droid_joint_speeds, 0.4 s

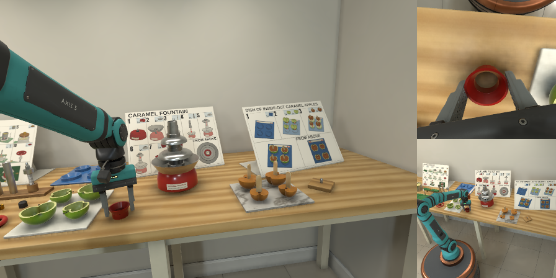R joints -24 -17 132 0 64 -26, 416 158 22, 0 0 -100, -77 64 0, 56. Base. Camera 34 -339 337, 87 44 -21, 44 -89 -6

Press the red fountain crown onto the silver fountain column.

[0.01, -0.04, -0.09, 0.00, 0.14, -0.01, 0.58, 0.000, 0.000, 0.000]
